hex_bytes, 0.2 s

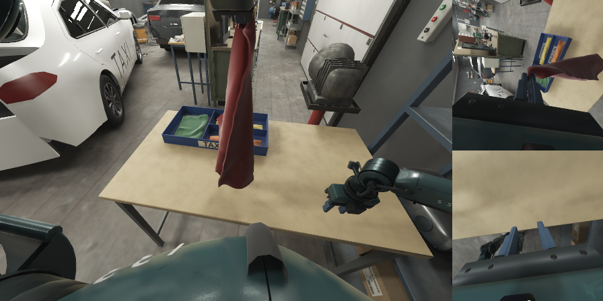R 353 513 243, 2 100 8, 99 -1 -11, 40. L 26 27 348, 15 57 81, -10 82 -56, 4. Base. Head 10 45. Camera 627, 0 71 71, 100 0 0

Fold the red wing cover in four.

7FC79B7E67FB7EF827A38916857803800800800FB3800800800800800
